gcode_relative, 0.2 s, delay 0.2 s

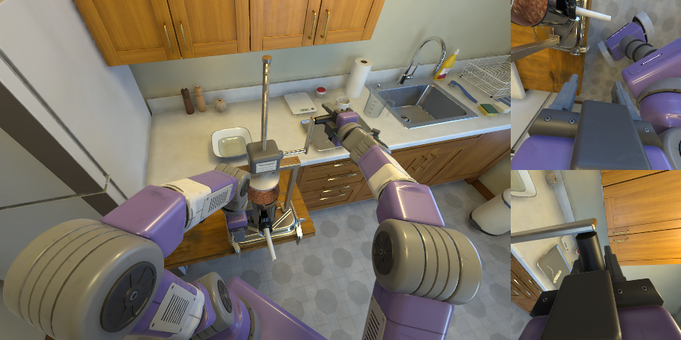R 652 164 523, 68 72 -17, 12 12 99, 32. L 244 236 346, -1 -1 -100, -71 -71 1, 64. Camera 35 41 967, 53 33 -78, 53 -85 0

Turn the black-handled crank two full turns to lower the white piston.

T1 G91 G1 X-0.6 Y0.4 Z0.0 A-0.1 B0.0 C-0.2 S51.8
